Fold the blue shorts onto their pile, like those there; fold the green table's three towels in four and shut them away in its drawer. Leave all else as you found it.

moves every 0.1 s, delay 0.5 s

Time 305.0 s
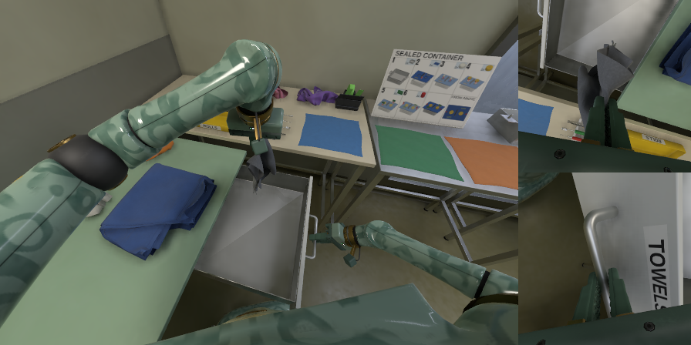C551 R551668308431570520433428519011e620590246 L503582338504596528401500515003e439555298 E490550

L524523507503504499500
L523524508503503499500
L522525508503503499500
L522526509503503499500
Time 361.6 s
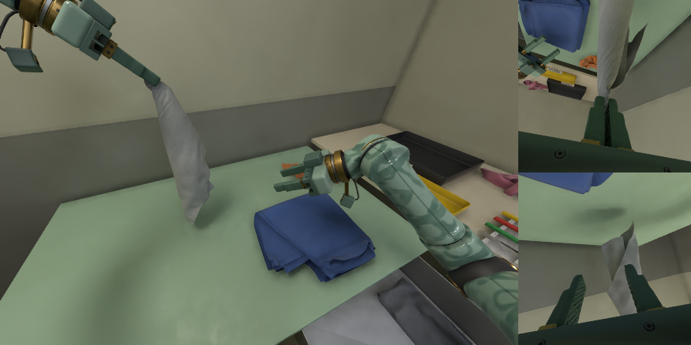C539 R514575339421552533462501407050e605585284 L450519351559571538446500584003e398533285 E492538

R501481500499500500500e505468497 L500481501e501475494
R500485500e505470496 L500486501e500479494
Re504479497 Le499488496
L500499500
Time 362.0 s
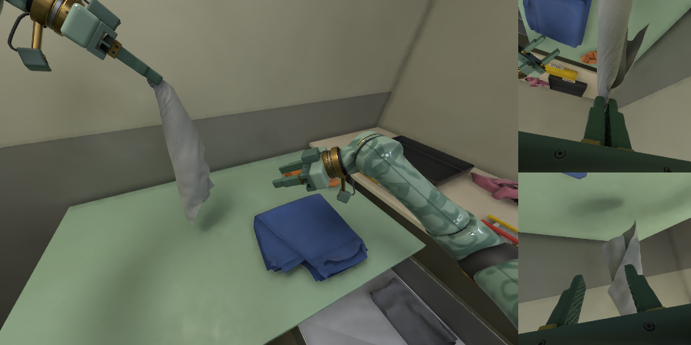C539 R514576342421552532462501407050e607583286 L449520354559571538446500584003e398533286 E492538

hold
hold
R500498500
hold
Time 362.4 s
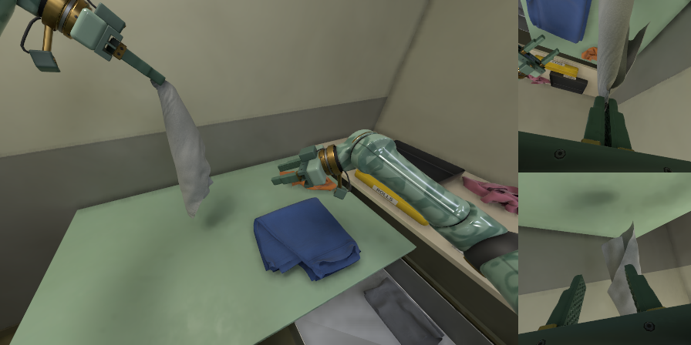C539 R513577346421552532462500407050e609578288 L449521358559571538446500584003e398531287 E492538

hold
B497499509
B492497526
B486495544
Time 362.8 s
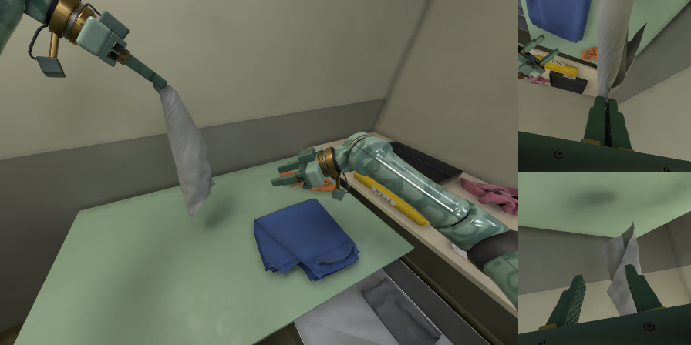C539 R513579346421553532462500407050e609578288 L449523359559571538446500584003e398532286 E492538

B482493556
B480493561
B482493557
B485495546
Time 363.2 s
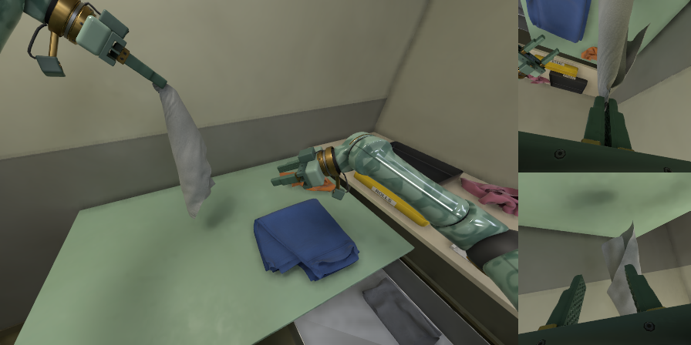C539 R513579346421553532462500407050e608578288 L449523358559571538446500584003e397532284 E492538

B490497530
hold
hold
hold
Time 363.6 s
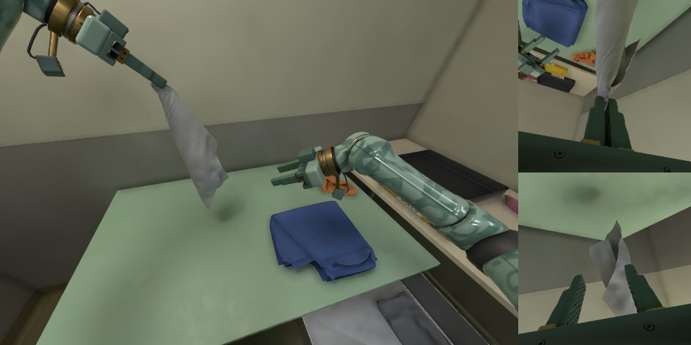C539 R513579347421553532462500407050e609578288 L449522358559571538446500584003e398532287 E492538

hold
hold
hold
hold
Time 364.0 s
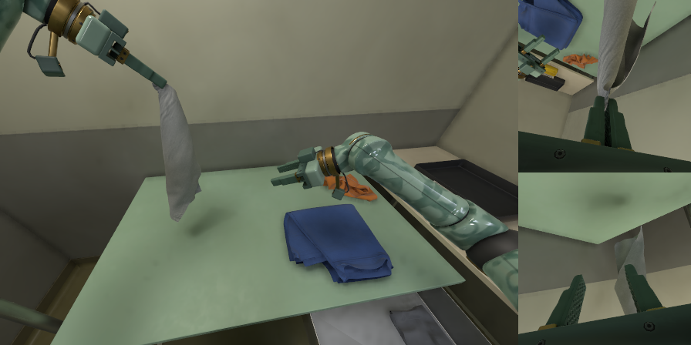C539 R513578347421553532462500407050e609578289 L449522358559571538446500584003e398532287 E492538

hold
hold
hold
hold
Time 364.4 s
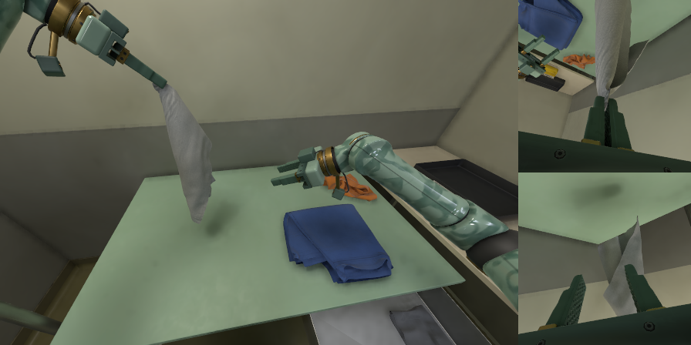C539 R513579347421553532462500407050e609578288 L449522358559571538446500584003e398532287 E492538

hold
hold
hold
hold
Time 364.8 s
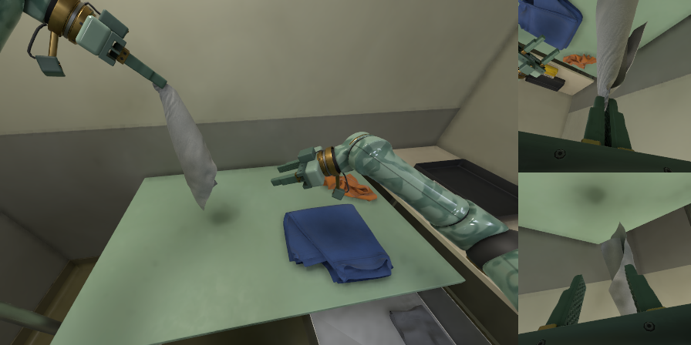C539 R513579347421553532462500407050e609578288 L449522358559571538446500584003e398532286 E492538

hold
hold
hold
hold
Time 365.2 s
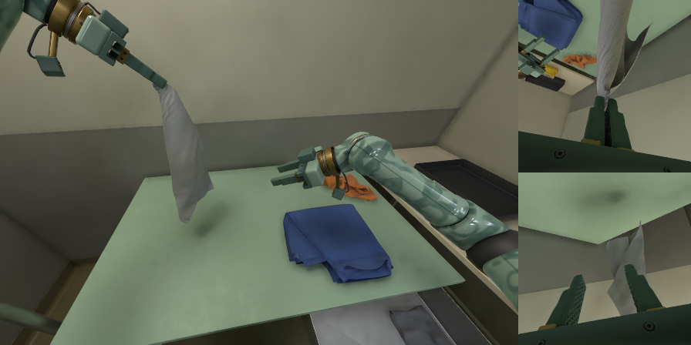C539 R513579347421553532462500407050e609578288 L449522358559571538446500584003e398532287 E492538

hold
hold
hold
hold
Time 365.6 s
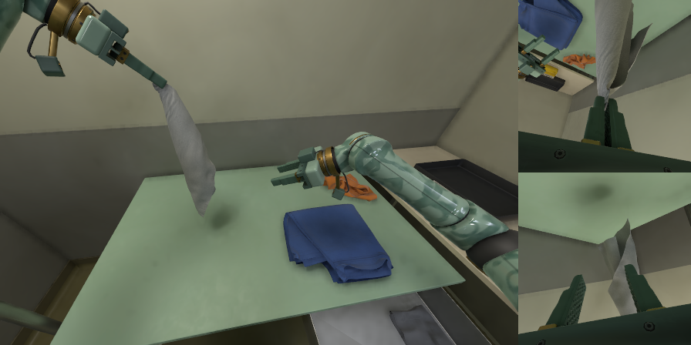C539 R513579347421553532462500407050e609578288 L449522358559571538446500584003e398532287 E492538

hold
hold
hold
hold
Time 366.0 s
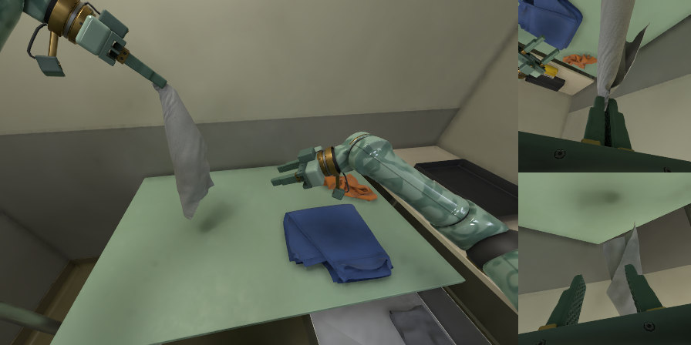C539 R513579347421553532462500407050e609578288 L449522358559571538446500584003e398532287 E492538

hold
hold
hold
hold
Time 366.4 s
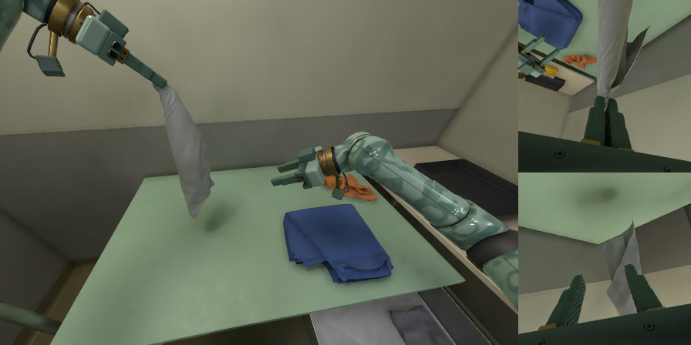C539 R513579347421553532462500407050e609578288 L449522358559571538446500584003e398532287 E492538

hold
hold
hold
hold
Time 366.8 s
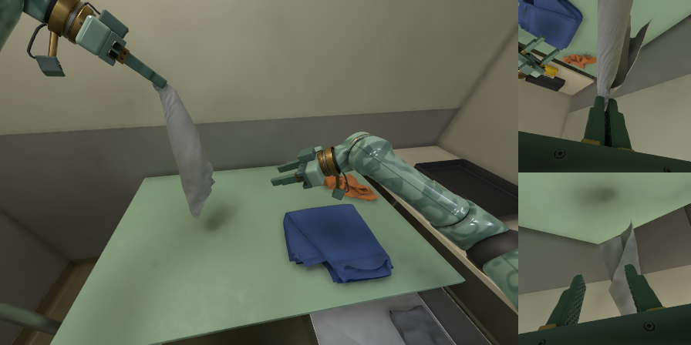C539 R513579347421553532462500407050e609578288 L449522358559571538446500584003e398532287 E492538

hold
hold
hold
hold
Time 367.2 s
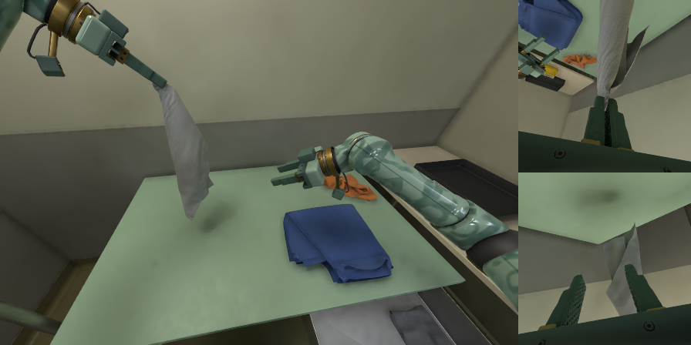C539 R513579347421553532462500407050e609578288 L449522358559571538446500584003e398532287 E492538

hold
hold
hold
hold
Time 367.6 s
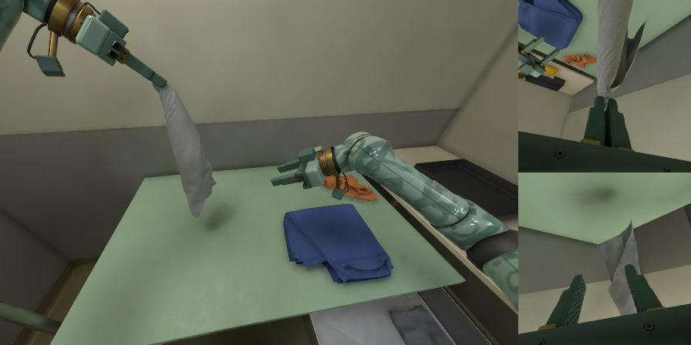C539 R513579347421553532462500407050e609578288 L449522358559571538446500584003e398532287 E492538

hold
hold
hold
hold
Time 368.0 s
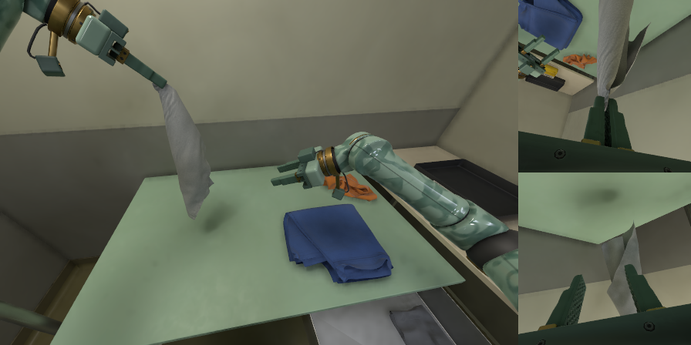C539 R513579347421553532462500407050e609578288 L449522358559571538446500584003e398532287 E492538

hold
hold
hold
R500502500500498500500 L500502498501505503500
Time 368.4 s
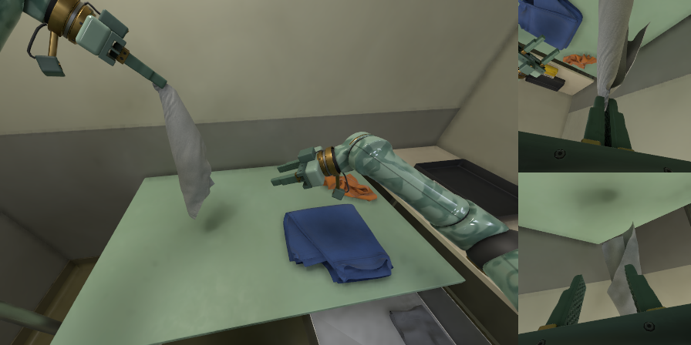C539 R513579347421553532462500407050e609578288 L449522358559571538446500584003e398532287 E492538

R499505500500497501500 L500505497502511507500
R499506500500497501500 L501507497502513509500
R499506500500496501500 L500507497502513509500
R499505500501496501500 L500507497502512509500
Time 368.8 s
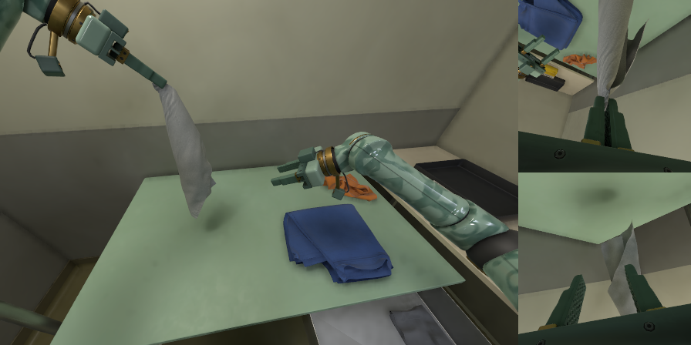C539 R513579347421553532462500407050e609578288 L449522358559571538446500584003e398532287 E492538

R499506500501496502500 L500507497502512509500
R499506499500497501500 L500507497502513509500
R500506499500497501500 L500507497502513509500
R499506500500496501500 L500507497502513509500
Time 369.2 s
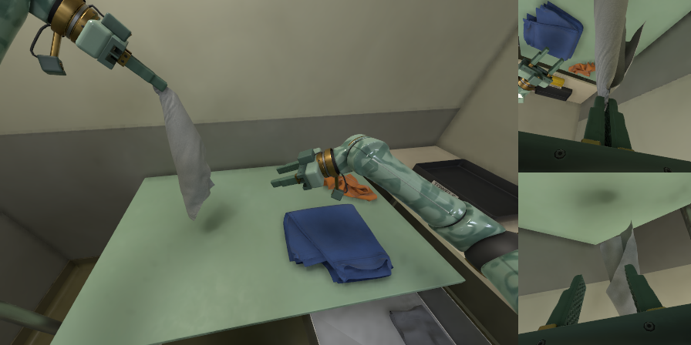C539 R513580347420552529465499406050e609579288 L449524358558575532457494590003e400531288 E492538

R499506500500496501500 L500507497502512508500
R499506500500496501500 L501507497502513508500
R499505500500496501500 L500506497502513509500
R499506500500497501500 L500506497502513509500
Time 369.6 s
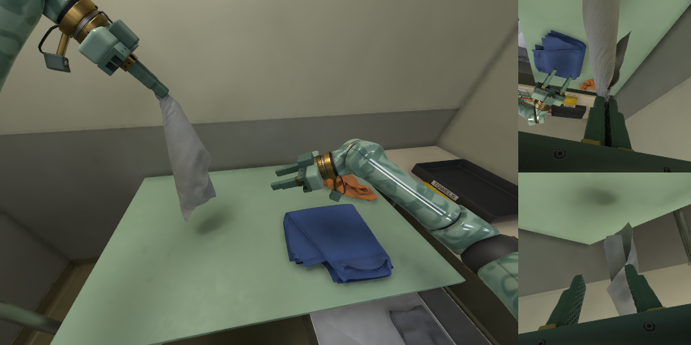C539 R513583347417550525471499404050e608581287 L449528357553581525476487596003e403529289 E492538

R499506500500497501500 L500507497502512509500
R499506500500496501500 L500507497502512508500
R499505500501496501500 L500507497502513508500
R499506500501496501500 L500507497502513509500
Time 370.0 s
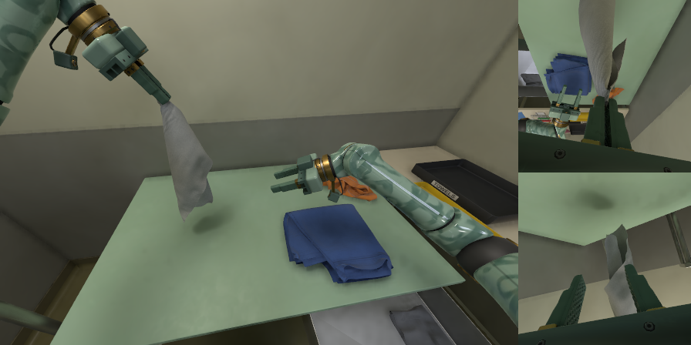C539 R512586347415549520476499403050e607583287 L449531356547587518496482598003e407528291 E492538

R499506500500496501500 L501507497502513509500e503496501
R499505500500497501500 L501507497502513509500e502492498
R499505499500497501500 L500506497502513508500e501495498
R499506499500496501500 L499506496502513508500e501495500
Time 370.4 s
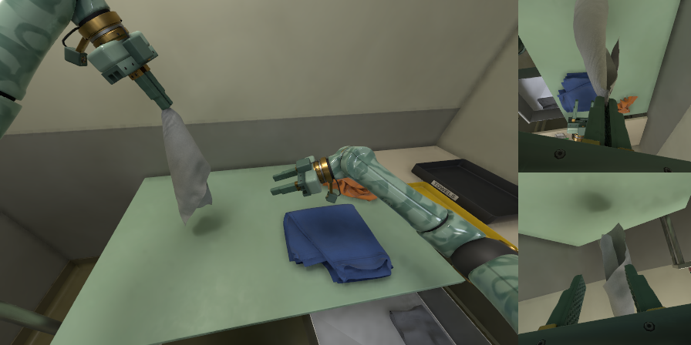C539 R512589347413547515482499402050e605585287 L449534355537592512519479596003e410526292 E492538

R499506500500496502500 L500507497502513509500e501496499
R500506500500496501500 L500506497502512509500e502497500
R499506499500497501500 L500507497502512508500e500498499
R499505501501497501500 L500507497502513508500e499498499
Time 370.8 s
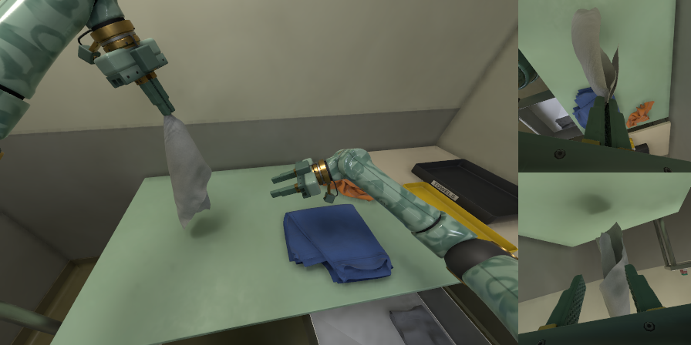C539 R511591348412546511488499401050e603586288 L449538354527596509540480589003e412524292 E492538

R499506500500496501500 L500507497502513509500e500497499
R499506500500496501500 L500506497502513509500e500498499
R499505500500496501500 L500506497502513508500e499498499
R499506500500497501500 L500508497502513508500e498499499
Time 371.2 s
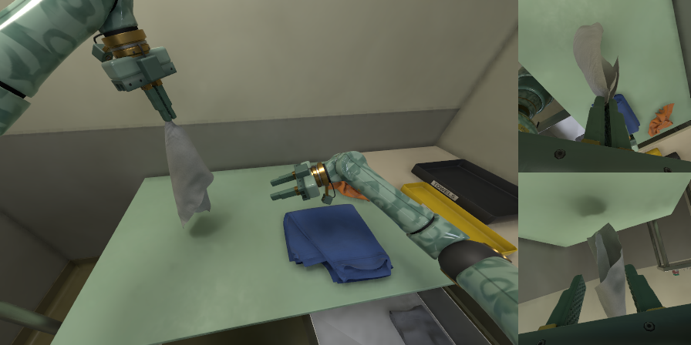C539 R511594348411544506493499400050e602588288 L449541353517598508556483581003e412523292 E492538

R499506500500497501500 L500507497502512508500e498500499
R499506500501496501500 L500507497502512508500e499502501
R499505500501496501500 L500506497502512508500
L500504497501508505500
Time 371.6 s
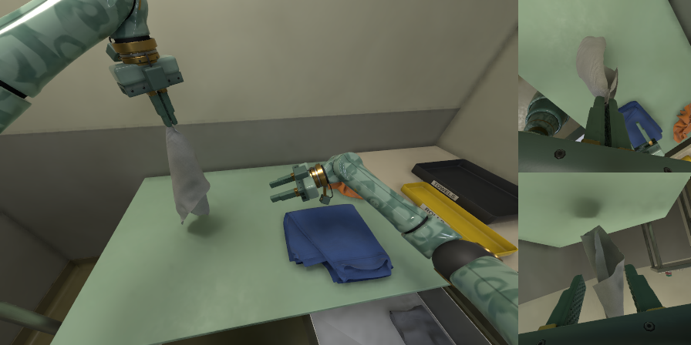C539 R511597348410543501498499400050e599589288 L449544352506599509572489568003e412522291 E492538

L500502498500503502500
hold
hold
hold
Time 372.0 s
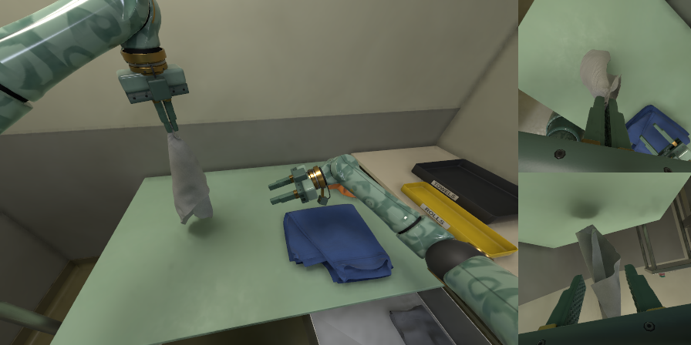C539 R510600348409541496504500400050e597590289 L449547351497599512585496553003e411523291 E492538

hold
hold
hold
hold
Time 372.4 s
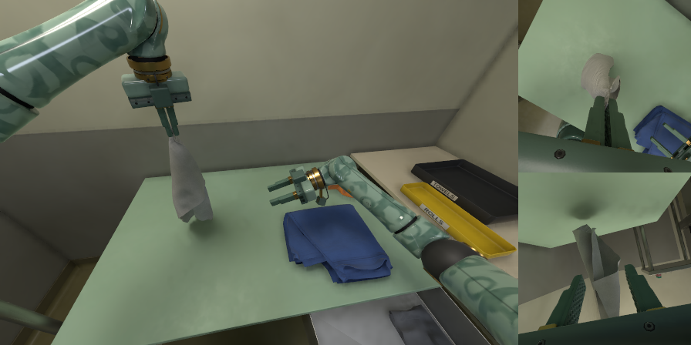C539 R510601348409541495506500400050e596590290 L449549351493599514588500547003e411524291 E492538

hold
hold
hold
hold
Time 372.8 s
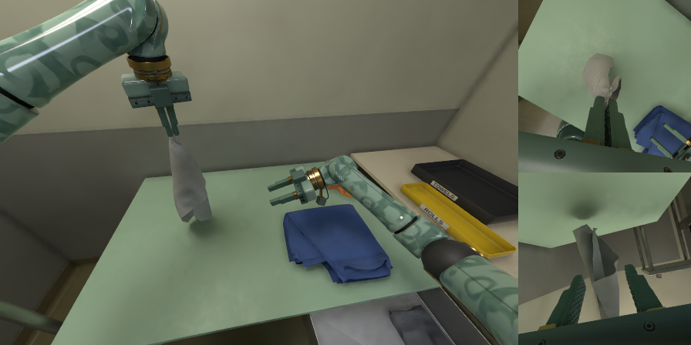C539 R510601349409541495505500400050e596590290 L449549351493599514588500547003e411524291 E492538

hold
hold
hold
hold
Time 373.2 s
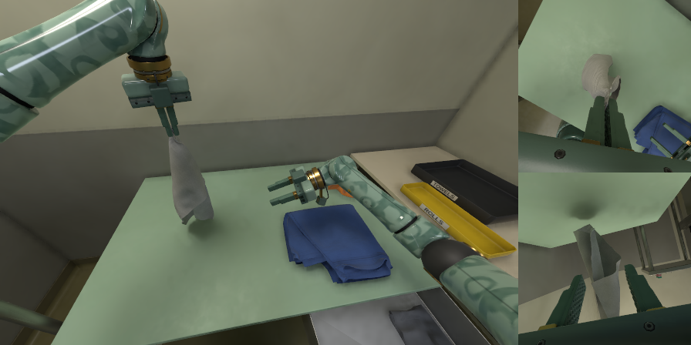C539 R510601349409541495505500400050e596590290 L449549351493599514588500547003e411524291 E492538

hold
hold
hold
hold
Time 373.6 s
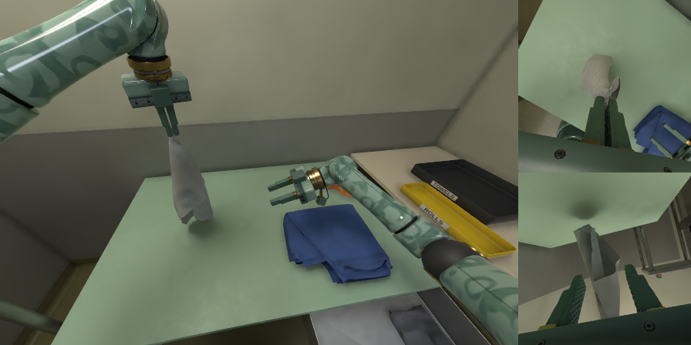C539 R510601349409541495505500400050e596590290 L449549351493599514588500547003e411524291 E492538

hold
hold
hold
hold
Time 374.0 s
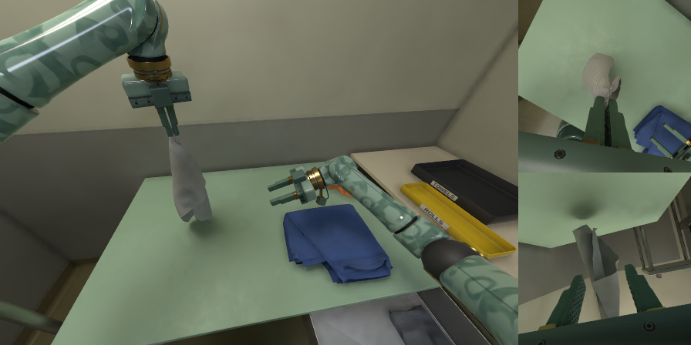C539 R510601349409541495505500400050e596590290 L449549351493599514588500547003e411524291 E492538

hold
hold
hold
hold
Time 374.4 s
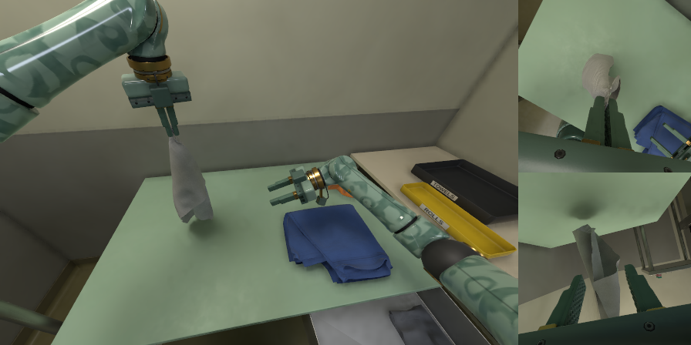C539 R510601349409541495505500400050e596590290 L449549351493599514588500547003e411524291 E492538

R498499500500499501500 L501499498500506501500e499499499
R496499501499497502497 L501499497500513502500e497498498
R494499501499496502500 L500500496499515502500
R493497501500497502500 L500499496499515502500
R494499500500497502500 L500500496499515502500e497499498
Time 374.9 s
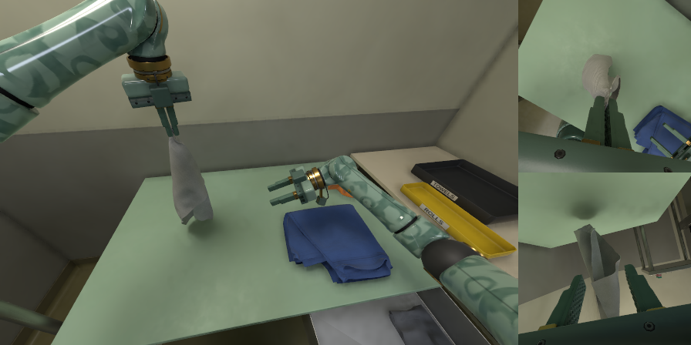C539 R510601349409541495505500400050e596590290 L449549351493599514588500547003e411524291 E492538

R495498501500497502500 L501500496499515502500e496498497
R495499501500496502500 L501500496499515502500e497498498
R494498501500497502497 L501499496499515502500
R494499500499497502500 L500500496499515502500
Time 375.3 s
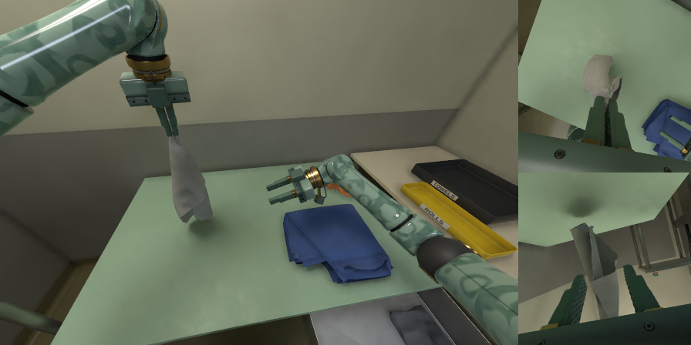C539 R508600349408539491509499400047e594590291 L449549350493599514594502534003e410523291 E492538

R494498501499497502500 L500499496499515502500e496498497
R494499501500496502500 L501500496499515502500
R494498501500497501500 L501500496500515502500
R495499501499497501500 L501500496500516502500
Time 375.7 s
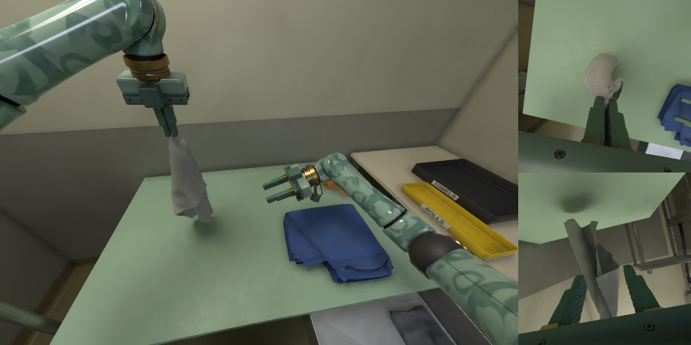C539 R506599349408536487514500401047e591590293 L450548348493599515599505512003e409522290 E492538

R495499501499497502500 L500500496499515502500e496497497
R494498501500496502500 L500500496499515502500e497497498
R494498501500497502497 L501499495499515502500
R494499500500497502500 L501500495499515502500
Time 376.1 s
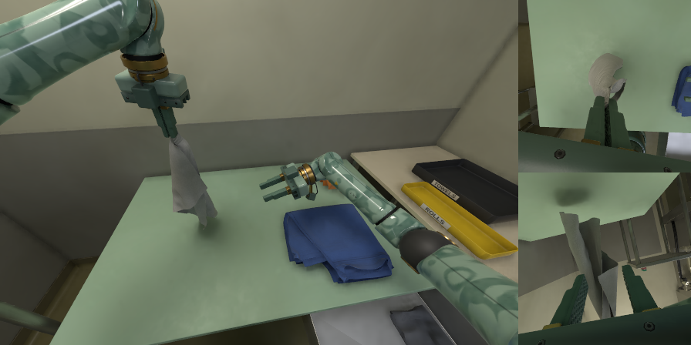C539 R504599350407533482519499402044e587589295 L450548347493599515599508490003e408522289 E492538

R495499501500497502500 L501499496499515502500e497499498
R495498501500497502500 L500500496499515502500e497499498
R495498501499497502500 L500500496500515502500e497501499
R494499501499497502500 L500500496499515502500e498500499
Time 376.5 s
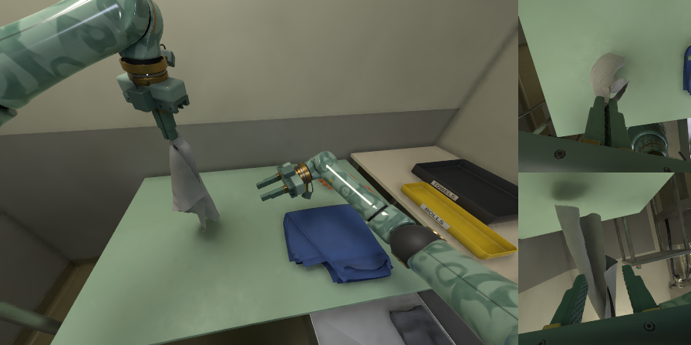C539 R501599351408530477524499403044e581588299 L450549345494599516593512465003e406524289 E492538

R494498501500496502500 L501499496499515502500e498496498
R495499501500496502500 L501500496499515502500
R495497501500497502500 L501499496500514502500
R496500500 L500500497500509501500
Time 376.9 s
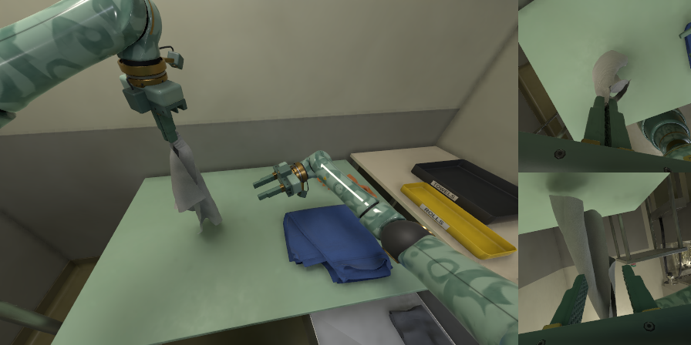C539 R499598351408527472529500404044e578587301 L450549344494599516583514445003e405524289 E492538

hold
hold
R501499499
hold
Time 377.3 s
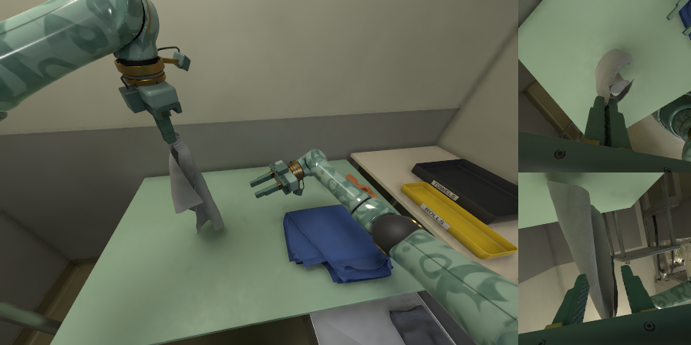C539 R496598352409524467534500406041e573585303 L450549342495598516568516428003e404524288 E492538

hold
hold
hold
hold
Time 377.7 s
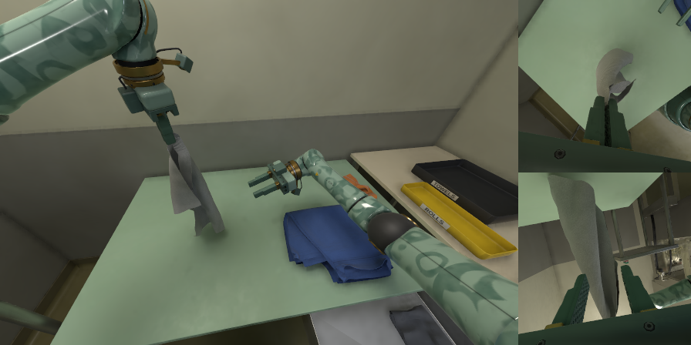C539 R495598352409524467534500406041e572585303 L450549342495598517564516425003e403524288 E492538

hold
hold
hold
hold
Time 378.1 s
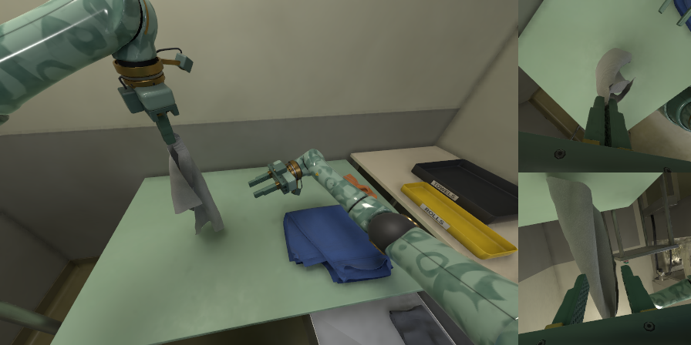C539 R496598352409524467534500406041e572585303 L450549342495598517564516425003e403524288 E492538

hold
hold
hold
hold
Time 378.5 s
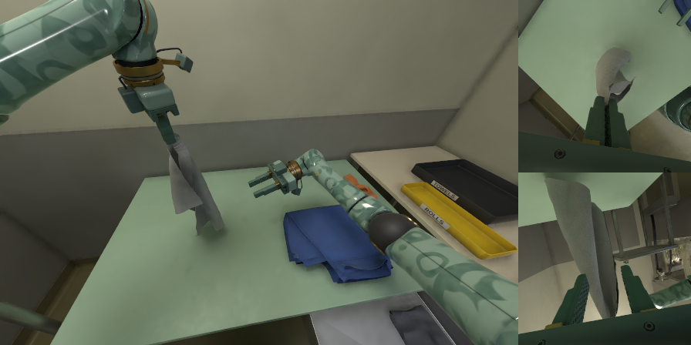C539 R496598352409524467534500406041e572585303 L450549342495598517564516425003e403524288 E492538

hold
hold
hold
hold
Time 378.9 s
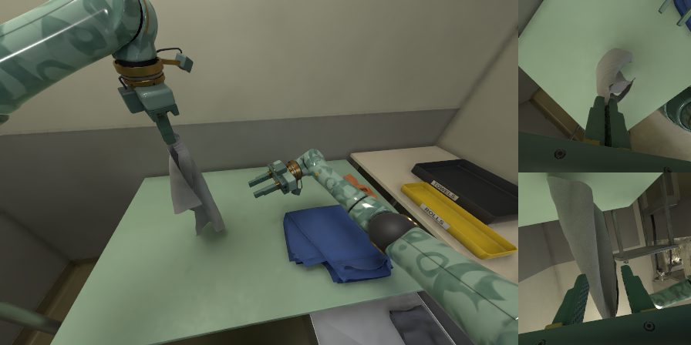C539 R496598352409524467534500406041e572585303 L450549342495598517564516425003e403524288 E492538

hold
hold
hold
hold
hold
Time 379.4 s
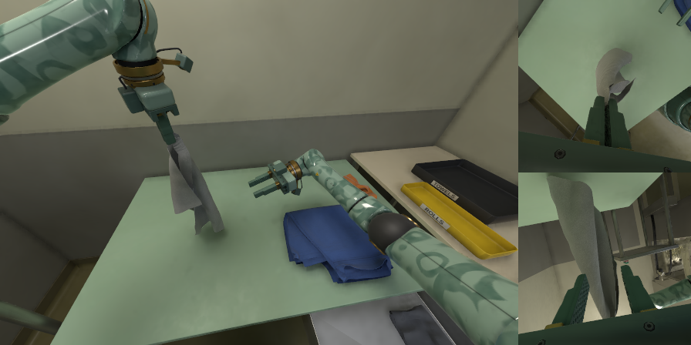C539 R496598352409524467534500406041e572585303 L450549342495598517564516425003e403524288 E492538

R489497494500500500496
R479494488499500501500
R473492484499500502500
R474492485499500502496
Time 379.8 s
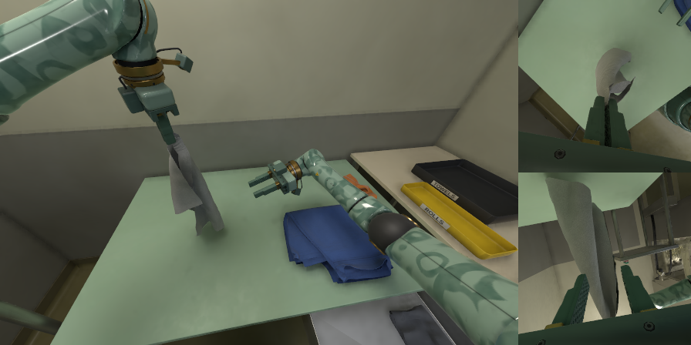C539 R496598352409524467534500406041e572585303 L450549342495598517564516425003e403524288 E492538

R474492485500500502500
R475493485500500502500
R475493485499500502500
R474492485499500502496
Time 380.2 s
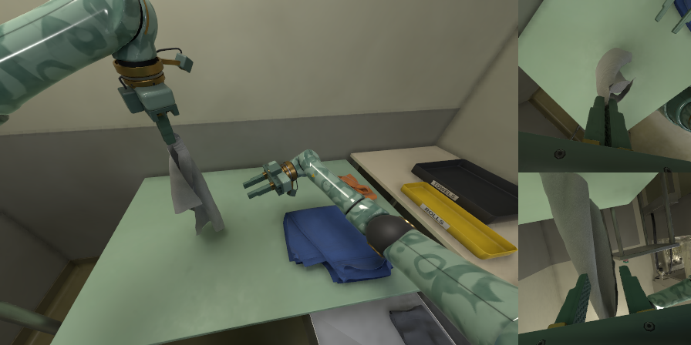C539 R490596349409523467534499406037e571587302 L450549342495598517564516425003e403524288 E492538

R474492485
R476493486500500502500
R485495491
hold
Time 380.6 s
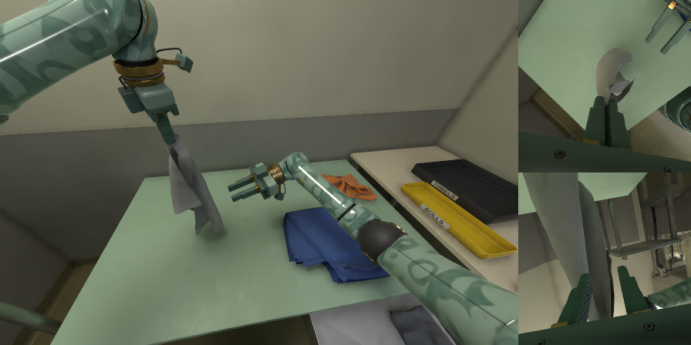C539 R479593343408520466534500406033e568590301 L450549342495598517564516425003e403524288 E492538

hold
hold
hold
hold
